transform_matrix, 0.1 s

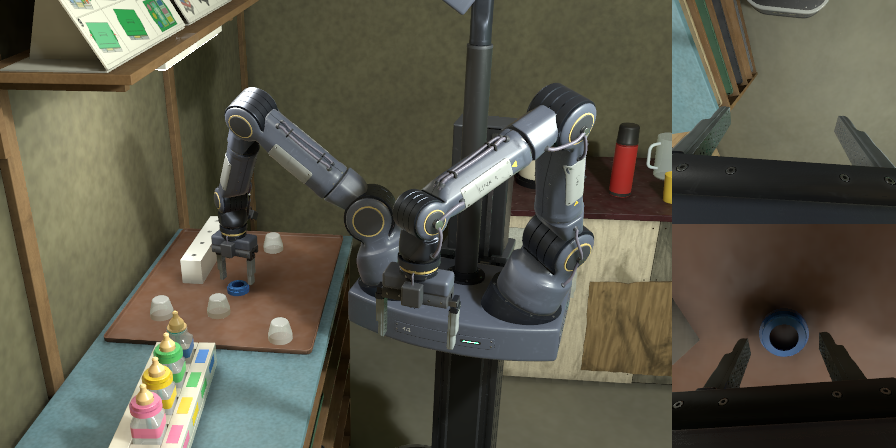R -6 -595 46, 0 0 -100, 1 100 0, 72. L 445 15 279, 0 0 -100, 0 100 0, 110. Base. Camera 1516 304 988, -84 -34 -41, -37 93 -1
right matrix: -1.000 0.008 0.001 -0.006 0.008 1.000 -0.003 -0.595 -0.001 -0.003 -1.000 0.046; gripper: 0.072
left matrix: -1.000 0.000 -0.002 0.445 0.000 1.000 0.002 0.015 0.002 0.002 -1.000 0.279; gripper: 0.110
base: 0.000 0.000 0.000

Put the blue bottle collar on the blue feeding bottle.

right matrix: -1.000 0.009 0.001 -0.006 0.009 1.000 -0.003 -0.595 -0.001 -0.003 -1.000 0.024
left matrix: -1.000 0.000 -0.001 0.445 0.000 1.000 0.001 0.015 0.001 0.001 -1.000 0.279
